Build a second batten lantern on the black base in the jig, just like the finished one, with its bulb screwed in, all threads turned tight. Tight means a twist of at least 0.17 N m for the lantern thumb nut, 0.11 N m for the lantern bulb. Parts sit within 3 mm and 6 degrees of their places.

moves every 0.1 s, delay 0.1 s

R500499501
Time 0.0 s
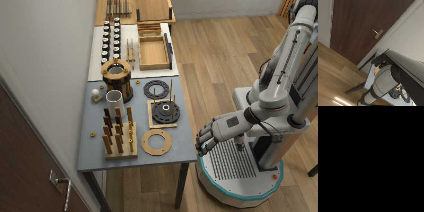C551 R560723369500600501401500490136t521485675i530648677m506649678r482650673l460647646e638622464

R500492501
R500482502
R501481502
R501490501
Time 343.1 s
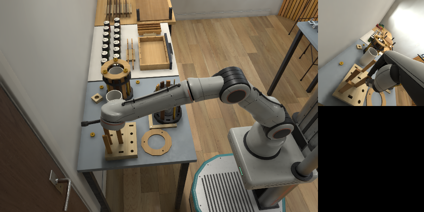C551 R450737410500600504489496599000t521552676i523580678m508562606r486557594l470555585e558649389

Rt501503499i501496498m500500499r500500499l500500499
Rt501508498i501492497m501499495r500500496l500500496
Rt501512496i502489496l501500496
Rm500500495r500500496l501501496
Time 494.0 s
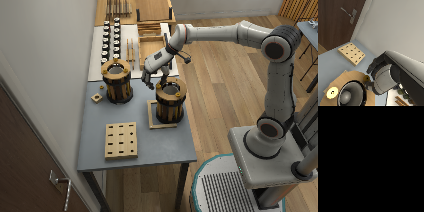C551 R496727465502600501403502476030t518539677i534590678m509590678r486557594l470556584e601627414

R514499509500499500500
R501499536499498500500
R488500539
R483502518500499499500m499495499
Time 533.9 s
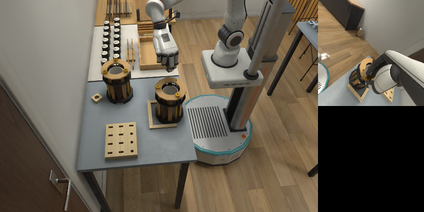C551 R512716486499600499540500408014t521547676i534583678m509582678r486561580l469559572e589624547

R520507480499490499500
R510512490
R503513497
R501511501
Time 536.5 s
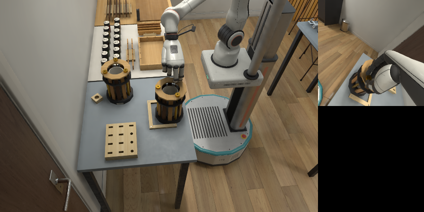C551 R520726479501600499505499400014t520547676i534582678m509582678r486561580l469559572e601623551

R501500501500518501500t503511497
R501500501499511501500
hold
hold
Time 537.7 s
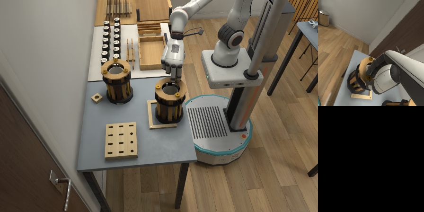C551 R520726479499600498481498402017t520545677i534584678m509583678r486561580l469559572e609623555

Rt501495500i500506500m500508500r500497504l501497503
Rt501497500m500506500r500496505l501497505
Rt501500500m500504500r500497509l501497508
Rr500499506l501499506
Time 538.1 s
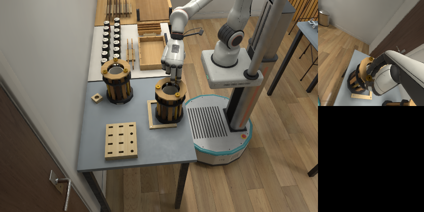C551 R520726479499600498481498402028t521541676i534589678m509590678r486558583l469557575e609623555

R494499502501500500500l501499504
R484500504502500500500r500500503l500500502
R483501502502499499500r500500503l500500503
R490501496r500500503
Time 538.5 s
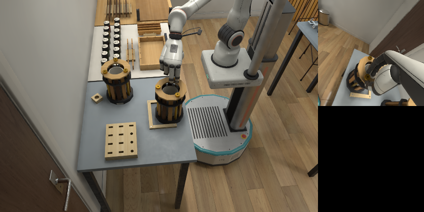C551 R517726479499600500481500402027t521542676i534590678m509591678r486557589l470555581e606623553

R508500492501499500500r500500503l501500502
R531499491500498501500
R538499498
R526499510499499500500t504504500
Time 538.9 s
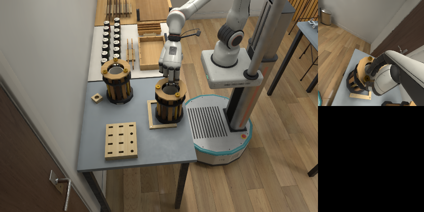C551 R518727477500600502483502402028t519541676i534590678m509591678r486557593l470555584e606623554

R498499517
R467500515500499499500
R459500505
R476501492501499499500m500495499
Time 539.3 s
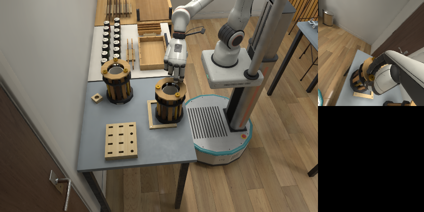C551 R521726481499600500485500401029t521543677i534591678m509595679r486557593l470555584e608623554

R504500486500498501500i499496499m500499500
R532499488
R538498498500499501500
R526499511500499500500
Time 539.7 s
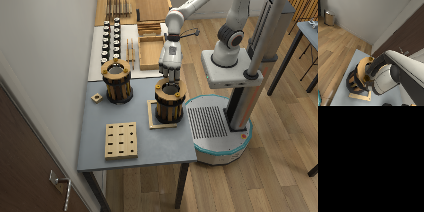C551 R520727477500600501487501401030t518539677i534590678m509591678r486557593l470555584e605623553

R496500516
R467500514499499499500
R460500504500498499500
R477501491m500496499
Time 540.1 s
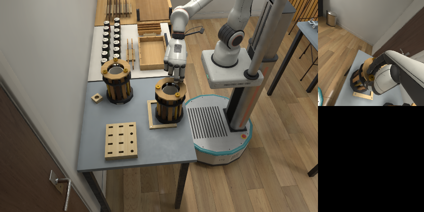C551 R520726481499600501489500401029t521542677i534591678m509594679r486557593l470555584e607623554

R505500486
R532499489500499501500
R538498501
R526499512499499500500
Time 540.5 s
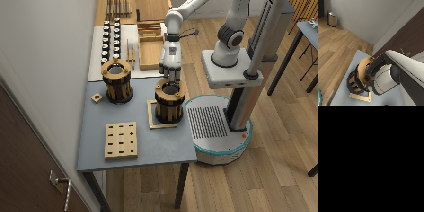C551 R520727477500600502491502400030t518539677i534590678m509590678r486557593l470555584e604623553

R496499516500498500500
R466500512
R459500503500499499500m499498499
R477501491500499499500m499496498
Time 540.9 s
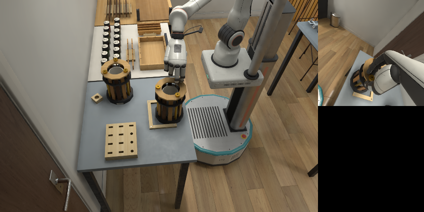C551 R520726481499600501493501400029t521542677i534590678m510594679r486557593l470555584e606623553

R506500486
R533499490500499501500
R537498502m500501501
R524499513499499501500
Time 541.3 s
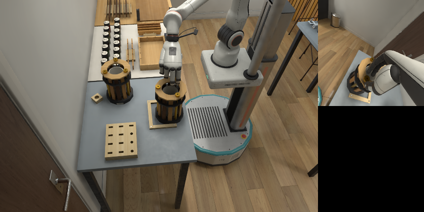C551 R520727477500600501495501400030t518539677i534590678m509590677r486557593l470555584e603623552

R496499516500498500500
R466500511500498499500
R459501501m500497499
R478501490501499499500m500496498
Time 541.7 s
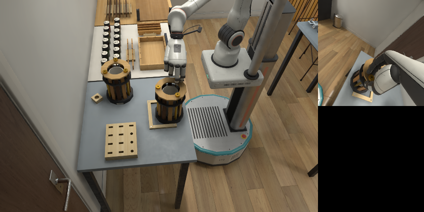C551 R520726481499600500497500400029t521542677i534591678m509594679r486557593l470555584e604623552

R507499486m500499499
R534499491500499501500
R538499503499499501500
R524499514499499500500
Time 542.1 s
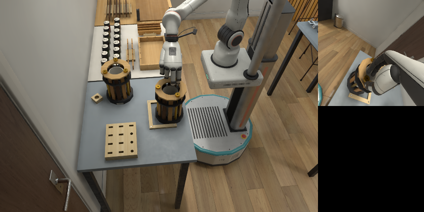C551 R520727477500600502499502400030t518539677i534590678m509591678r486557593l470555584e602623552

R495499516
R465499510500499499500
R459500499500498499500
R478501488m500496499
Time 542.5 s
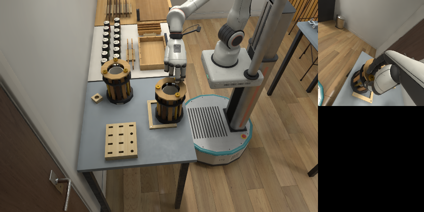C551 R520726481499600501501501400029t521542677i534591678m509594679r486557593l470555584e603623552

R508500487500499501500
R534499493
R537498500500499501500
R521499501
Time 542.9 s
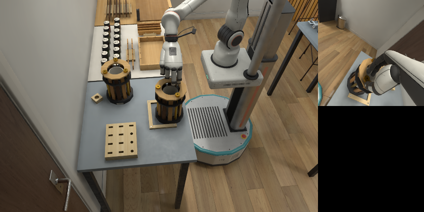C551 R520727477500600501503501400030t518539677i534590678m509591678r486557593l470555584e601623551

R505500500
hold
R500499501
R501499506
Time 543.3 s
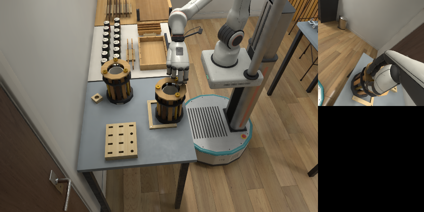C551 R526727477499600501503501400027t521542677i534590678m509591678r486557593l470555584e605623553

R502499515
R490499516499499500500
R466499509500498500500
R460500497
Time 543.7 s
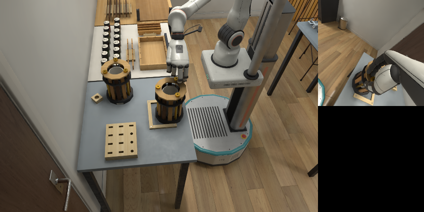C551 R525727481499600500504500400028t521542677i534590678m510593678r486557593l470555584e606623553

R478501487501499500500m499495499
R507500487500499501500m500499500
R534499494500499501500
R538499506500499501500
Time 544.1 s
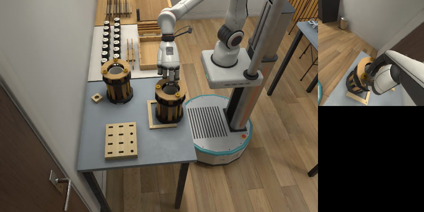C551 R516727477501600501506501400027t521542677i534590678m509590678r486557593l470555584e596623549

R523499515499499500500
R494499515499498500500
R465500507500498499500
R459501496m499498499
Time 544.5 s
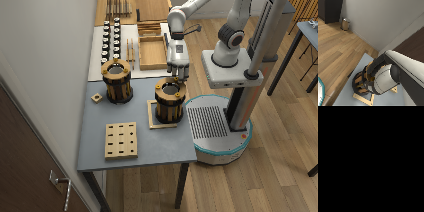C551 R525727481499600500508500400028t521542677i534590678m510593679r486557593l470555584e605623553

R479501487501499499500m499495498
R509500487m500499500
R535499495500499501500
R537498507m500501500
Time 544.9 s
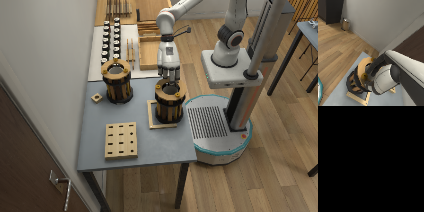C551 R516727477501600501510501401026t521542677i534590678m509590678r486557593l470555584e595623548

R522499516499499500500
R493499515499498500500
R464500506
R459500494501499499500
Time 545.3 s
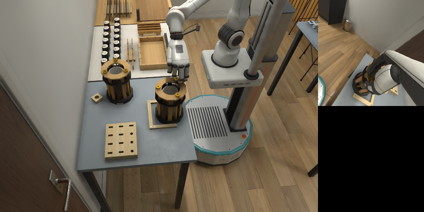C551 R525727481499600500512500401028t521542677i534590678m509593678r486557593l470555584e604623552

R480501486501499499500m500496499
R509500487500499501500m500499500
R535499496500498501500
R537498509
